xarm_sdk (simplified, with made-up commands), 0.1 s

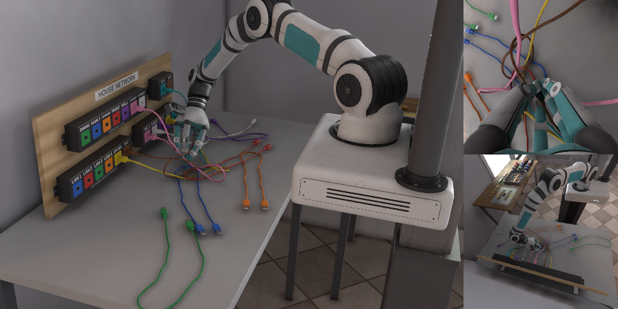R 586 -255 43, -4 61 -79, 5 -79 -61, 4, tips 0 -9 149, 11 -3 151, 5 8 152, -7 9 151, -11 -3 150. Base. Camera -2 1071 707, 29 -86 -41, -94 -33 3
arm.set_servo_cartesian([586.5, -254.6, 42.5, -142.1, -0.2, 3.6])
arm.set_gripper_position(21)
arm.move_thumb(0.0, -8.7, 149.2)
arm.move_index(11.2, -3.2, 150.6)
arm.move_middle(5.4, 7.8, 151.5)
arm.move_ring(-7.2, 9.3, 151.1)
arm.move_little(-11.4, -3.2, 149.7)
base.move(0.0, 0.0, 0.0)

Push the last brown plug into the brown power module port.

arm.set_servo_cartesian([586.6, -254.6, 54.2, -142.1, -0.2, 3.6])
arm.set_gripper_position(0)
arm.move_thumb(0.0, -0.1, 147.1)
arm.move_index(1.1, -0.4, 148.1)
arm.move_middle(-0.3, 0.1, 147.6)
arm.move_ring(-0.8, 0.9, 148.0)
arm.move_little(-1.0, -0.2, 147.8)
base.move(0.1, 0.0, 0.0)
